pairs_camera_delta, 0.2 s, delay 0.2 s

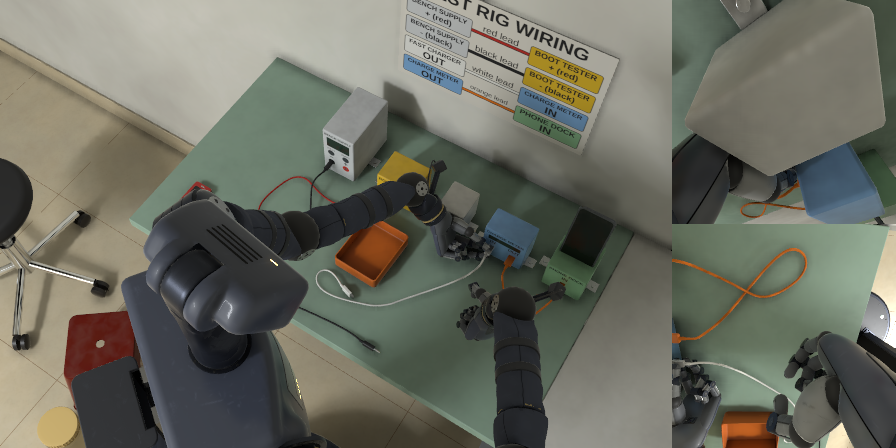R 267 149 1554, -33 -41 85, 16 87 48, 11, tips 18 29 106, 17 66 107, 6 43 74, -10 41 66, -21 39 60. L 328 55 1734, 89 44 -14, 12 -51 -85, 4, tips 13 -36 124, 23 -55 126, 5 -55 126, -10 -43 56, -22 -42 51. Base. Camera 1569, -3 -51 -86

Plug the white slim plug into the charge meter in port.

R: position x=+0 y=+0 z=+0 grip=+1 thumb thumb_x=+0 thumb_y=-1 thumb_z=+0 index index_x=+0 index_y=+0 index_z=+0 middle middle_x=+0 middle_y=+0 middle_z=+0 ring ring_x=+0 ring_y=+0 ring_z=+0 little little_x=+1 little_y=+0 little_z=-1 | L: position x=+0 y=-1 z=-1 rotation rx=+0.0 ry=+0.2 rz=+0.2 grip=+15 thumb thumb_x=+1 thumb_y=+7 thumb_z=+0 index index_x=+0 index_y=-9 index_z=-1 middle middle_x=+0 middle_y=-8 middle_z=-1 ring ring_x=+0 ring_y=+1 ring_z=+4 little little_x=+1 little_y=+2 little_z=+2 | base forward=+0 left=+0 turn_left=+0.0
